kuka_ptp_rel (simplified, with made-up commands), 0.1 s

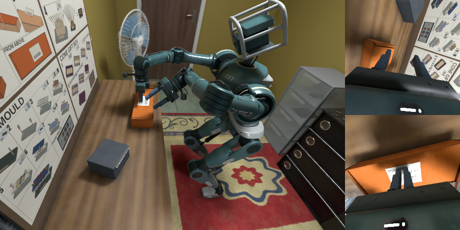R joints 93 5 -85 59 89 -95 -126, 554 -1 73, 2 2 -100, 0 -100 -1, 8. L joints 118 31 -108 124 56 -95 17, 491 144 161, 77 29 -56, 56 10 82, 60. Torso joints 252. Base. Camera 485 792 634, -12 -76 -64, -99 6 11

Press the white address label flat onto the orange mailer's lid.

R: PTP_REL {A1 0.60, A2 0.11, A3 0.43, A4 0.36, A5 0.23, A6 -0.67, A7 0.30}
R: GRIP(8.9)
L: PTP_REL {A1 0.10, A2 0.01, A3 0.07, A4 0.18, A5 0.06, A6 -0.14, A7 0.10}
